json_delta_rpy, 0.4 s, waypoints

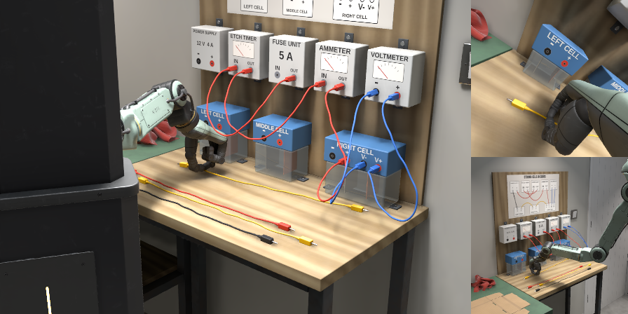R 571 -389 7, 2 0 -100, 43 -90 0, 0, tips 23 47 129, 25 62 131, 8 54 76, -13 51 68. Base. Camera -955 -41 592, 91 -26 -33, -27 -96 0

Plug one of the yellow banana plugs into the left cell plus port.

{"arm": {"position": {"x": -1.7, "y": 1.4, "z": 13.7}, "grip": 0.11, "thumb": {"thumb_x": -1.2, "thumb_y": -13.5, "thumb_z": 0.3}, "index": {"index_x": -2.2, "index_y": 16.2, "index_z": -0.3}, "middle": {"middle_x": 0.0, "middle_y": -1.6, "middle_z": 8.9}, "ring": {"ring_x": 0.0, "ring_y": -2.9, "ring_z": 11.1}}, "base": {"forward": 0.1, "left": 0.0, "turn_left": 0.0}}
